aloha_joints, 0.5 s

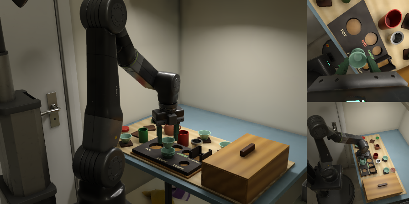R joints -24 17 109 3 52 -52, 398 86 106, 2 5 -100, 96 -28 0, 55. Torso joints 397. Base. Camera -339 -805 641, 57 76 -32, 79 -61 -3
[-0.412, 0.289, 1.906, 0.050, 0.912, -0.903, 0.50, 0.397, 0.000, 0.000, 0.000]

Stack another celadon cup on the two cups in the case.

[-0.412, 0.320, 1.928, 0.053, 0.860, -0.907, 0.44, 0.397, 0.000, 0.000, 0.000]
